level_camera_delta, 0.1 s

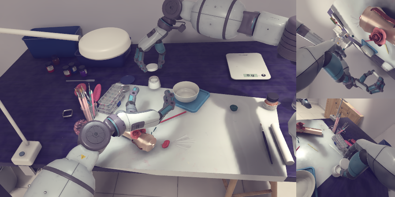R -37 572 875, 1 100 -2, -99 0 -16, 42, tips 22 25 153, 31 88 155, 6 87 155. L -37 511 608, 20 -8 98, -96 -20 18, 83, tips 21 -6 153, 30 -109 154, 6 -110 154. Camera 687, -6 65 75, 100 9 0

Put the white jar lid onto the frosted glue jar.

R499512503501501501485t502522495i499485496m500492498 L500501500501500500501t500500500i500501500m500500500
